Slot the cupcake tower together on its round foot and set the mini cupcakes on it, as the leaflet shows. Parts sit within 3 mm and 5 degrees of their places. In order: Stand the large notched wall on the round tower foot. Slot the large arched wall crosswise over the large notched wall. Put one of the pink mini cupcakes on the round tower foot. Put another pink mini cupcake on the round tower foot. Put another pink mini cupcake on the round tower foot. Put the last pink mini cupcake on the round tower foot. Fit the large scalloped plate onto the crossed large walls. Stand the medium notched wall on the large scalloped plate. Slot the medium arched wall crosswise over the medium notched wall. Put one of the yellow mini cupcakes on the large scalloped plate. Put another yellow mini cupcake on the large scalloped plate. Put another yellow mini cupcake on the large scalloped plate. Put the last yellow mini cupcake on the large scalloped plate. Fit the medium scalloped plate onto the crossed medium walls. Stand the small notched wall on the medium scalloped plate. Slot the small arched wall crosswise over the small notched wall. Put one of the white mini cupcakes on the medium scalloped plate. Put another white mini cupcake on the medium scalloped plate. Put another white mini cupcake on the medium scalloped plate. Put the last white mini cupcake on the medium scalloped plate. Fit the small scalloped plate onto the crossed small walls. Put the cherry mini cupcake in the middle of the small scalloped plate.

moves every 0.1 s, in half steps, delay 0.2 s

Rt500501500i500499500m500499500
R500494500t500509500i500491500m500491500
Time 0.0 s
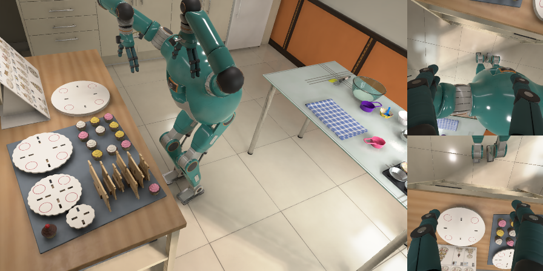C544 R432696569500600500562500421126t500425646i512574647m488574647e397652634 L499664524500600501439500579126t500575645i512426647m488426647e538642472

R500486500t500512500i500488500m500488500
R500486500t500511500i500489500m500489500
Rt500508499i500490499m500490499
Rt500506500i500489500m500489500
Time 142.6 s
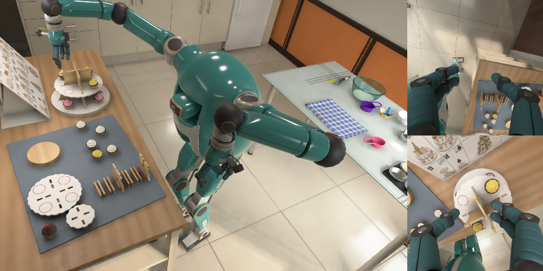C544 R367692545500600500494500600056t500463645i512536646m488535646e420651595 L526677392500600500419500441059t500539645i512462646m488463646e599638394

R551536420498462499500
R551532420498462499500
R549534422500462500500
R549534422500462500500
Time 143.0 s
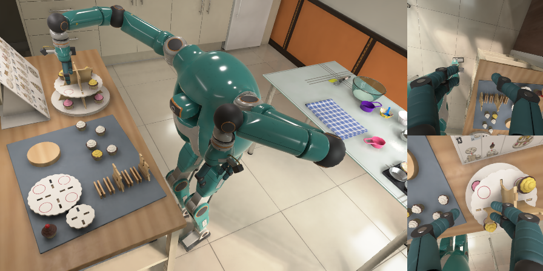C544 R376699530500600500468500595056t500463645i512536646m488535646e417653591 L526677392500600500419500441059t500539645i512462646m488463646e598639394

R551534420500462500500
R551534420498462499500
R549534422498462499500
R549534422500462500500
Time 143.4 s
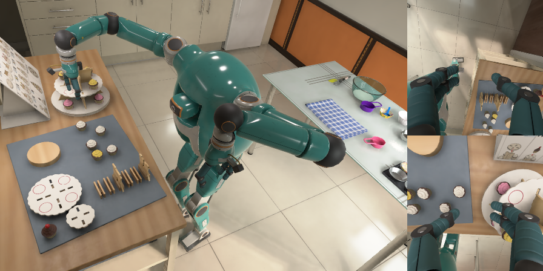C544 R388707511500600500440499580056t500463645i512536646m488535646e412659581 L526677392500600500419500441059t500539645i512462646m488463646e599638394

R551534420500460500500
R551532420500462500500
R549534422500462500500
R549534422500462500500e496518427
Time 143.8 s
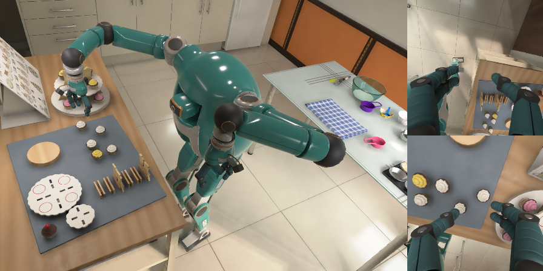C544 R399714494500600500419500559056t500463645i512536646m488535646e408665568 L526677392500600500419500441059t500539645i512462646m488463646e599638394

R551534420497462500500
R549532419497462500500
R549534422500462500500
R546534426500464500500
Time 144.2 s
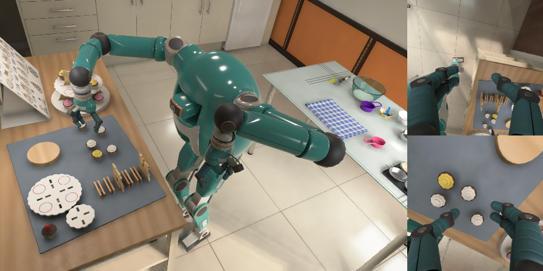C544 R410721477500600500406500534056t500463645i512536646m488535646e407669552 L526677392499600500419500441059t500539645i512462646m488463646e599638394

R533534447500474500500
R520532470499486502500
R509520489497494500500
R503508497
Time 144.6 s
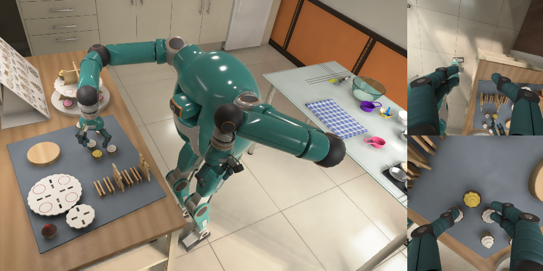C544 R419728462500600500400500510056t500463645i512536646m488535646e409674536 L526677392500600500419500441059t500539645i512462646m488463646e599638394

R500500500500500500500
R500500500
R500502500
R498516499
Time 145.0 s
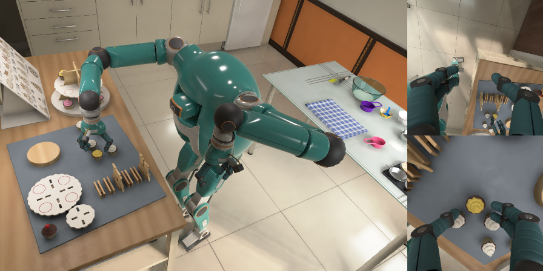C544 R420731460500600500400500507056t500463645i512536646m488535646e410675535 L526677392499600500419500441059t500539645i512462646m488463646e599638394

R500532497
R500538497
R498534499
R500520500
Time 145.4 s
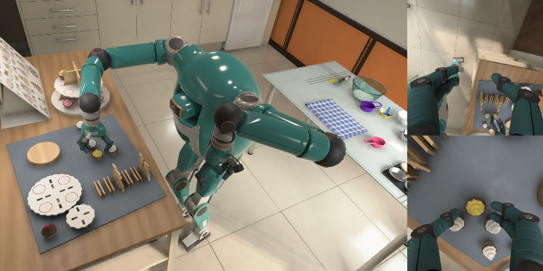C544 R420734460500600500400500507056t500463645i512536646m488535646e410677534 L526677392499600500419500441059t500539645i512462646m488463646e599638394

hold
hold
Rt500504500i500496500m500496500
R500502500t500512500i500488500m500488500
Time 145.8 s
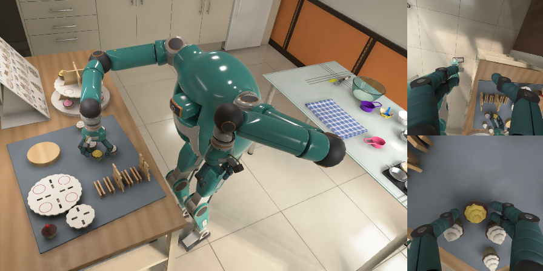C544 R420739460500600500400500507056t500463645i512536646m488535646e410679534 L526677392499600500419500441059t500539645i512462646m488463646e599638394

hold
Rt500501500i500500501m500499500
Rt500501499i500501500m500499499
Rt500503500i500499500m500497500
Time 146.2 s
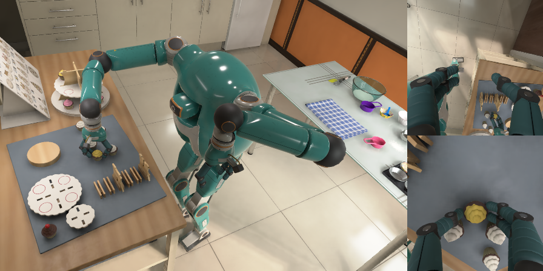C544 R420739460500600500400500507039t500471645i512527646m488527647e410679535 L526677392499600500419500441059t500539645i512462646m488463646e599638394

Rt500504500
Rm500497500
Rm500497499
Rt500503499i500498500
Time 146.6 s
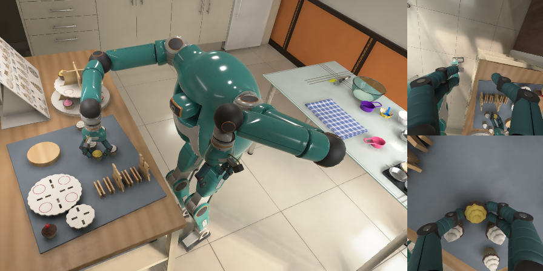C544 R420739460500600500400500507038t500472646i512527646m488527647e410679534 L526677392499600500419500441059t500539645i512462646m488463646e599638394

Rm500497499
R500496500
R499474502
R497446503
R489422517
R478412533
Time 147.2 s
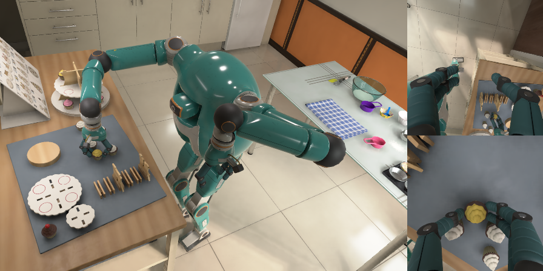C544 R420737460500600500400500507037t500472645i512527647m488527646e410678535 L526677392500600500419500441059t500539645i512462646m488463646e599638394

R463426557500502500500
R450450576500504500500
R443472588501504498500
R442484592501504498500
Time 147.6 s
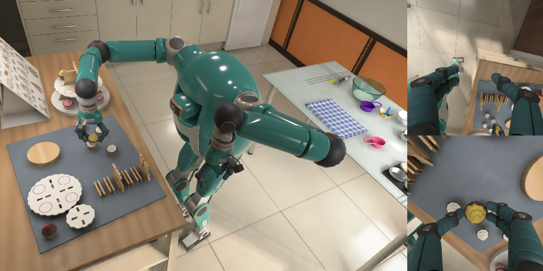C544 R417722465499600499400499507037t500472645i512527647m488527646e408669542 L526677392499600500419500441059t500539645i512462646m488463646e599638394

R442490592
R440490591500504500500
R439490592
R439490592503504500500
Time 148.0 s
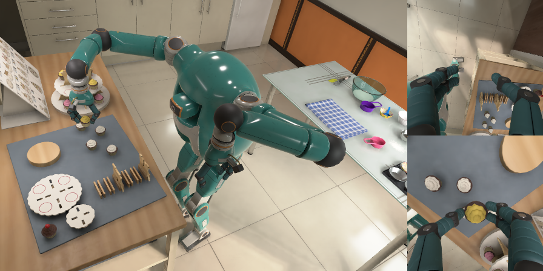C544 R403716486500600499401500511037t500473645i512526647m488527646e407666561 L526677392499600500419500441059t500539645i512462646m488463646e599638394

R439490592503504500500
R439490592
R442490592500504500500
R442490592
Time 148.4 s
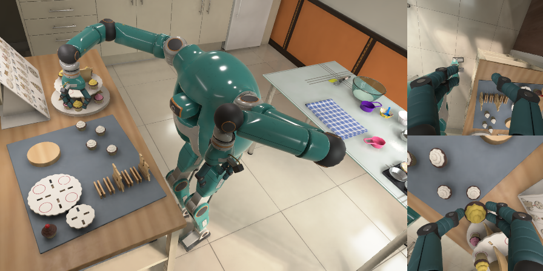C544 R392714504500600500401500513037t500473645i512526647m488527646e411662578 L526677392499600500419500441059t500539645i512462646m488463646e599638394

R440490591502504501500
R443492585502504501500
R458504564
R474512541
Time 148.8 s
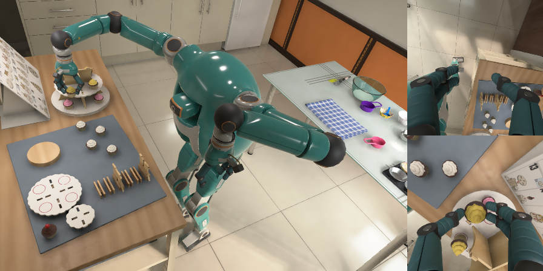C544 R377712526500600500401500516037t500473645i512526647m488527646e416659590 L526677392499600500419500441059t500539645i512462646m488463646e599638394

R489512519
hold
R500500500
hold
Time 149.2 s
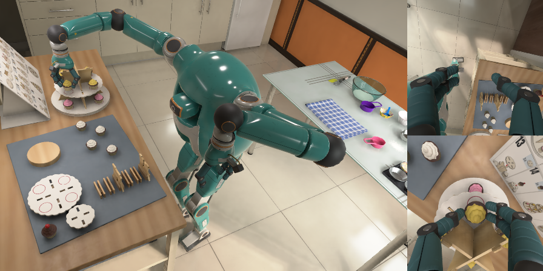C544 R371713536500600500401500517037t500473645i512526647m488527646e418658594 L526677392499600500419500441059t500539645i512462646m488463646e599638394

hold
R500508497
R500516497
R501518498
R500514500
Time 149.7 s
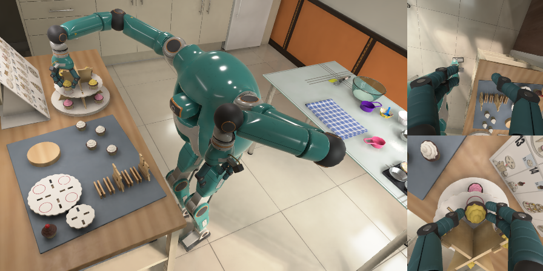C544 R371714536500600500401500517037t500473645i512526647m488527646e418658594 L526677392499600500419500441059t500539645i512462646m488463646e599638394

R500508500
hold
hold
Rt500501500m500498500
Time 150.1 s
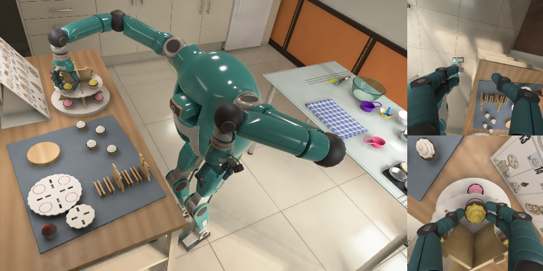C544 R371717536500600500401500517037t500473645i512526647m488527646e418659594 L526677392499600500419500441059t500539645i512462646m488463646e599638394

Rm500499500
Rt500499500i500501500m500501500
Rt500498500i500503500m500502500
Rt500496500i500504500m500504500
Rt500495500i500505500m500505500
Rt500495500i500505500m500505500
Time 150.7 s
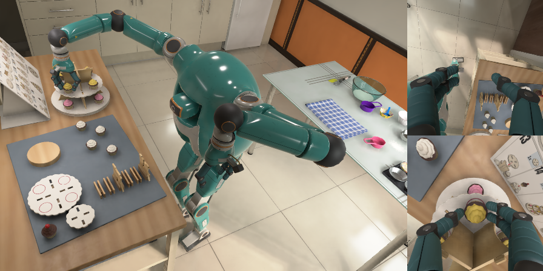C544 R371717536500600500401500517040t500471645i512528647m488528646e418659594 L526677392499600500419500441059t500539645i512462646m488463646e599638394

Ri500504500
hold
Rt500499500
Rm500501500
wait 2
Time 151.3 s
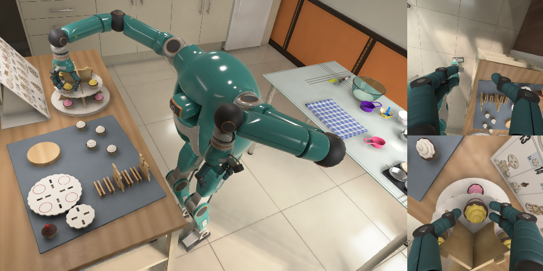C544 R371717536500600500401500517051t500466645i512534647m488533646e418659594 L526677392499600500419500441059t500539645i512462646m488463646e599638394

R500484500t500491500i500509500m500508500
R500468500t500483500i500517500m500517500
R498464499t500479500i500521500m500521500
R500470500i500515500m500515500
R500482500
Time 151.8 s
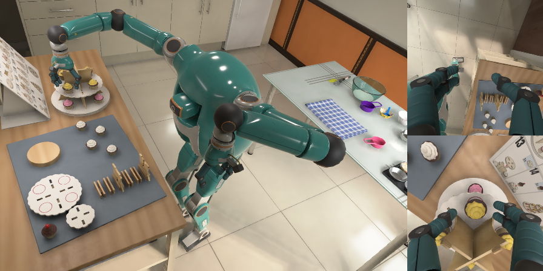C544 R371713535500600500401500517073t500454645i512545647m488544647e418658594 L526677392499600500419500441059t500539645i512462646m488463646e599638394

hold
hold
hold
B501500500
B509505500
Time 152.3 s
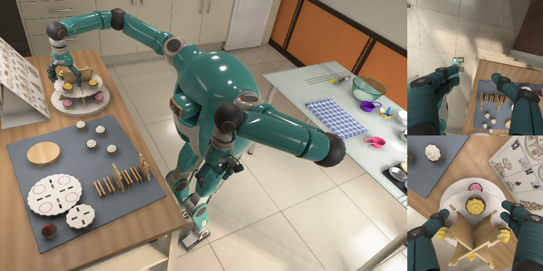C544 R371710536500600500401500517095t500443645i512556647m488555647e418657594 L526677392499600500419500441059t500539645i512462646m488463646e599638394

B522512500
B534519501
B541523501
B539522501
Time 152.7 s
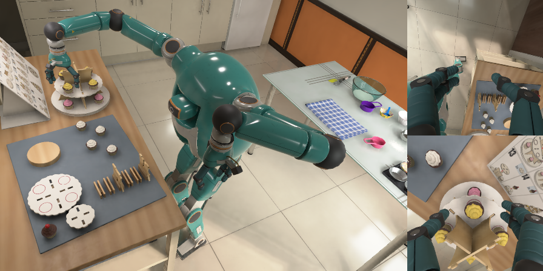C544 R368709531499600500401500517095t500443645i512556647m488555647e416657590 L524676388499600499419499441059t500539645i512462646m488463646e597638390

B530516500
B514508500
hold
hold
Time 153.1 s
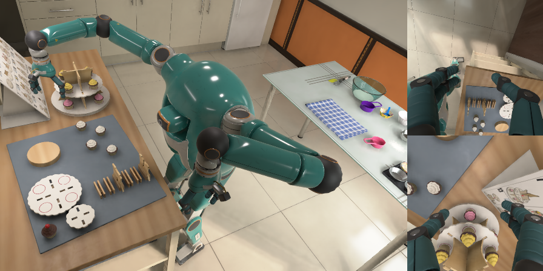C544 R360710513500600501401500517095t500443645i512556647m488555647e408657573 L516677370500600501419500441059t500539645i512462646m488463646e589638373

hold
hold
hold
hold
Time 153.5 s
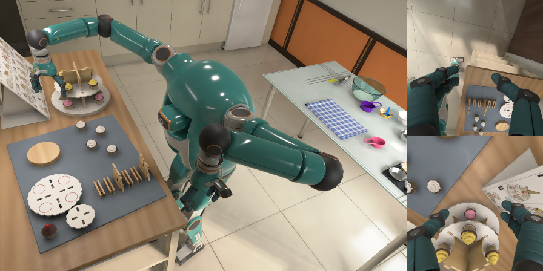C544 R361709515500600500401500517095t500443645i512556647m488555647e408657572 L517676372499600500419499441059t500539645i512462646m488463646e589638373

hold
hold
hold
R504504480500512500500 L481510505500498500500t500503500i500498500m500497500
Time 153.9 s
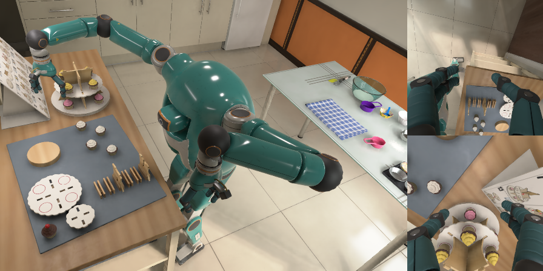C544 R361710514500600500401500517095t500443645i512556647m488555647e408657572 L517677371499600500419500441059t500539645i512462646m488463646e589638373

R509508458500526500500 L460520511500496500500t500511500i500489500m500489500
R512514445500534500500 L442530517500494500500t500517500i500483500m500482500
R512514442500538500500 L433534518500492500500i500485500
R513514441500538500500 L432536519500492500500
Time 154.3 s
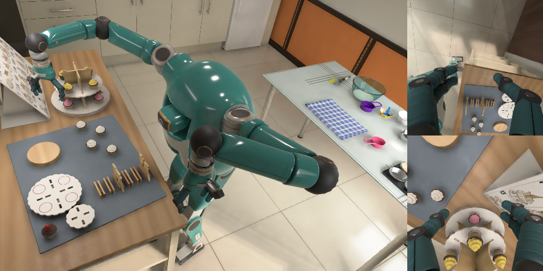C544 R362710510500600500403500526095t500443645i512556647m488555647e406658570 L513679372500600500420500440066t500542646i512459647m488459646e585638371

R513512441500538500500 L429536519500494500500
R513512441498538499500 L429536519499494502500
R511514439498538499500 L429536519500492503500t500501500
R511514439499538502500 L431536521500492503500
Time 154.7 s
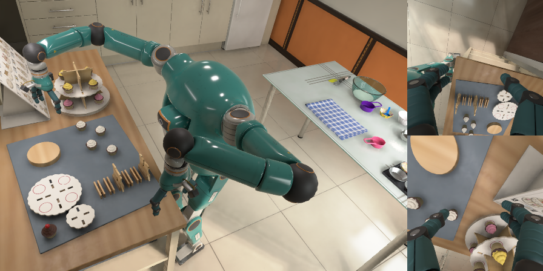C544 R365713496500600501416500554095t500443645i512556647m488555647e402662561 L497687377500600500424500435094t500556645i512445647m488445646e571639364

R514512439499538502500 L431536521500492500500e423510486
R513514441500538500500 L431536521500492500500e422510490
R513514441500538500500 L429536519499492502500e427510494
R513512441500538500500 L429536519499494502500
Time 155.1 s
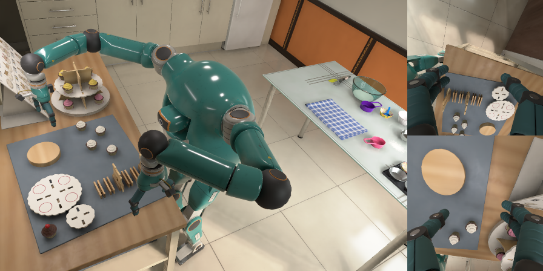C544 R368716482500600500435500576095t500443645i512556647m488555647e399665552 L482695382500600500428500431095t500557646i512445647m488444646e555642360

R514512439500540500500 L431536521499494502500
R514514439500538500500 L431536521502492501500
R513514441499538502500 L431536521502492501500
R511514439499538502500 L429536519499494502500
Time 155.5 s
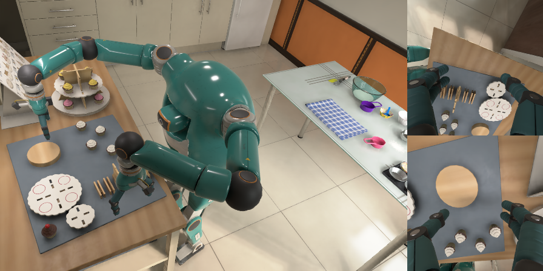C544 R370719471500600501456499590095t500443645i512556647m488555647e397668540 L469702385500600500431500427095t500557646i512444647m488444646e538645359

R513512441498538499500 L431536521499494502500
R513514441498538499500 L431536521500492500500
R513514441499538502500 L432536519500492500500
R514512439499538502500 L431536521499492502500
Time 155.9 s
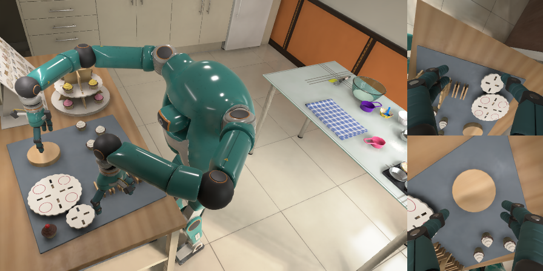C544 R373722457501600500487500599095t500443645i512556647m488555647e397670528 L452710390500600500436500423095t500557646i512444647m488444646e523650361

R514512439500538500500 L431536521499492502500
R511514439500538500500 L431536521500492503500
R513514441500538500500 L432536519500494503500
R513512441499538502500 L432536519500494500500
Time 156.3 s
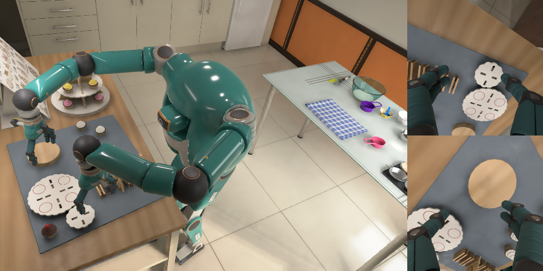C544 R376725445501600500512500599095t500443645i512556647m488555647e399672516 L439717394501600500440500420095t500557646i512444647m488444646e508655367

R513512441499538502500 L431536521500492500500
R512514442500538500500 L437536520499492502500
R512516445500536500500 L445536517499494502500
R509520458499526502500 L465532510
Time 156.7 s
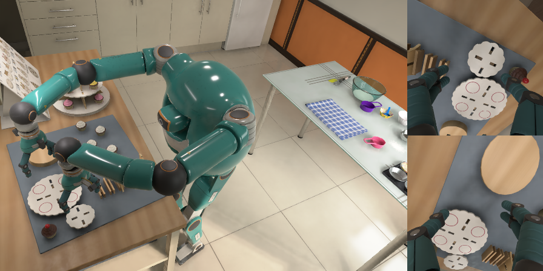C544 R379728431501600500543500590095t500443645i512556647m488555647e403673503 L422726399500600500445500416095t500557646i512444647m488444646e494660376

R506524474499514502500 L483526504
R503516490500506500500 L494514501
R503506497500502500500
hold
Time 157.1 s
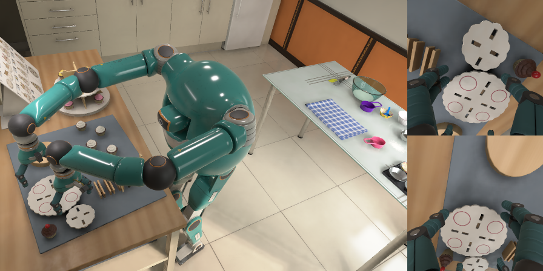C544 R381732423500600500557500582095t500443645i512556647m488555647e408674493 L415732401500600500447500415095t500557646i512444647m488444646e487665383

hold
R499514502 L497512503500498500500
R499526502 L496526505
R499534502500498500500 L496534505
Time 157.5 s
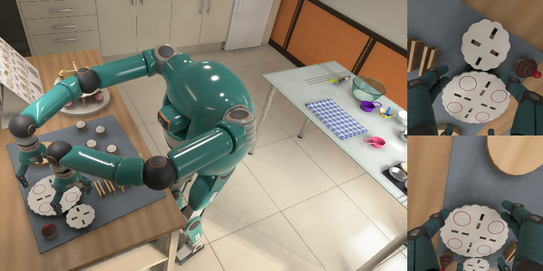C544 R381733423500600500558500582095t500443645i512556647m488555647e408675492 L415732401500600500447500415095t500557646i512444647m488444646e487665383

R500532500 L499530502
R503524497 L499524502
R504516495 L496516502
R507508495 L493506505
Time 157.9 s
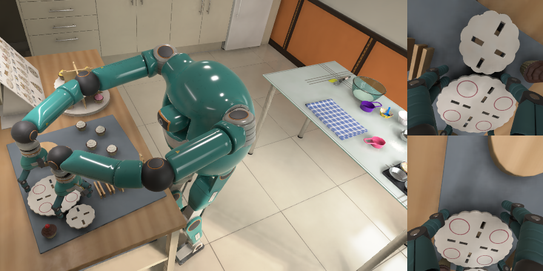C544 R381740423500600500557500582095t500443645i512556647m488555647e409678493 L415739402500600500448500415095t500557646i512444647m488444646e486669384

R507504495 L491502505
R508500494 L491500505
R509500492 L489500507
R509500492
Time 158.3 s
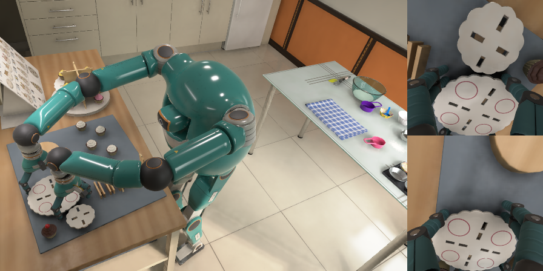C544 R381741422500600500557500582096t500443645i512556647m488556647e409679492 L413741402500600500448500415096t500557645i512444647m488444646e485670386

R509500492t500501501
Lt500499500m500502501
Rt500502501
R509496492 L494494508
R512478492 L494476508
R512456492t500502500 L491454511m500503500
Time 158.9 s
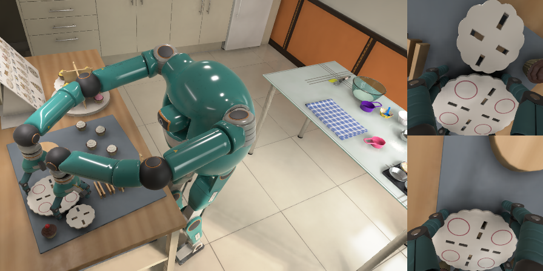C544 R382741422499600500558500581097t500442646i512556647m488556647e409679491 L413741402500600499449500414097t500558645i512444647m488443647e484670386

R511430499m500498500 L490428515t500498500
R512416507t500503500 L490414525502502501500t500498501
R505414525498492499500 L486412545502500501500t500497501m500503500
R500422544498488499500 L482422568502496501500
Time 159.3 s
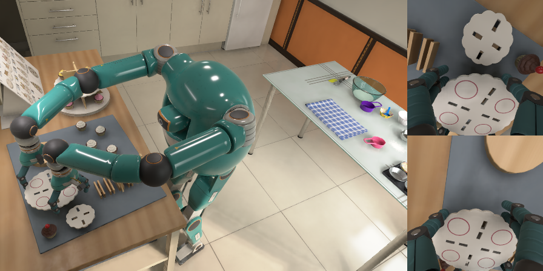C544 R381731423499600500559500581097t500442646i512556647m488556646e408675493 L412730403500600499449500414097t500558645i512444647m488443646e484666386

R496436561498486499500t500504500 L478434589500494503500
R494444567498484499500 L479442597500494503500m500505501
R495450571500484497500t500505500m500497500 L480446600502494501500
R495450571500484497500 L478448599502494501500t500497500
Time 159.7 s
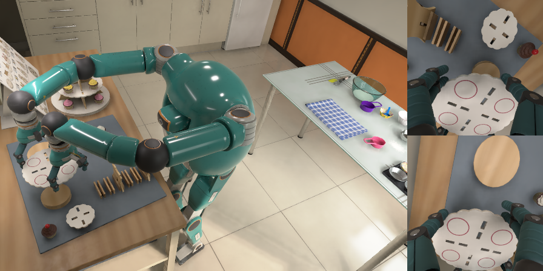C544 R378716435498600500555501583098t500441645i512556647m488557646e402668504 L410716416500600499453499411097t500557646i512444647m488442646e481657391

R495450571498484499500t500505501 L477448600500494503500m500506501
R495450571498484499500t500506501m500496501 L477448600500492503500
R497452570500482497500e495466569 L478450599500492503500
R498454566500482497500e499464564 L479452591502494501500
